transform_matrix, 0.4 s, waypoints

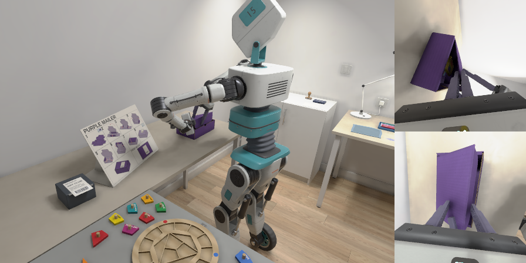R 474 29 110, 33 6 -94, -93 -16 -33, 66. L 478 76 114, 63 -75 -21, 38 6 92, 7. Base. Camera -733 1110 734, 68 -61 -40, -65 -76 4
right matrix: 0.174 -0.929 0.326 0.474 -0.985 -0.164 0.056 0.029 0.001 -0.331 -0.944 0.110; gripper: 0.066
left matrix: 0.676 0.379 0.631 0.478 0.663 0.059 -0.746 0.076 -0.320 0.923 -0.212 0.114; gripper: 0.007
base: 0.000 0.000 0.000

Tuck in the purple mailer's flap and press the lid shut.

right matrix: 0.173 -0.926 0.336 0.451 -0.985 -0.163 0.058 0.024 0.001 -0.341 -0.940 0.109
left matrix: 0.704 0.314 0.637 0.472 0.659 0.042 -0.751 0.075 -0.263 0.948 -0.177 0.104; gripper: 0.000
